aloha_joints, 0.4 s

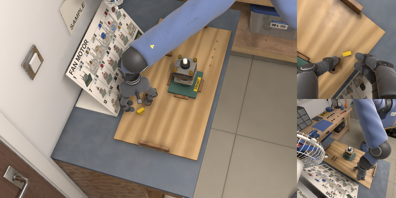R joints -40 130 16 86 -60 31 123, 751 -691 81, -1 0 -100, 99 -16 -1, 44, tips 0 -34 177, 15 32 178, -15 33 178. Torso joints 572. Base. Camera 862 11 1330, -11 -49 -87, -92 37 -10
[-0.707, 2.266, 0.273, 1.494, -1.051, 0.545, 2.148, 0.29, 0.000, -0.034, 0.177, 0.015, 0.032, 0.178, -0.015, 0.033, 0.178, 0.572, 0.000, 0.000, 0.000]

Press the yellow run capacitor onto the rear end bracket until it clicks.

[-0.746, 2.251, 0.282, 1.499, -1.019, 0.514, 2.163, 0.29, 0.000, -0.034, 0.177, 0.015, 0.033, 0.178, -0.015, 0.032, 0.179, 0.572, 0.000, 0.000, 0.000]
